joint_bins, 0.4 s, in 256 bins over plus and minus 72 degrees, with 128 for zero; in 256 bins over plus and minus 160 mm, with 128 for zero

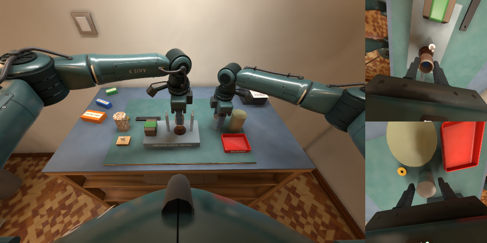R joints 81 33 -89 82 83 -86 -40, 527 -164 67, 0 0 -100, -100 1 0, 59. L joints 94 12 -97 81 -85 84 158, 484 2 124, 0 0 -100, 100 -1 0, 34. Torso joints 417. Base. Head -1 46. Camera 110 -2 495, 69 -2 -72, -2 -100 0

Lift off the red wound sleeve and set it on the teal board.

136 129 133 130 134 117 129 138 139 130 135 126 137 140 125 68 128 128 128 128 128 128
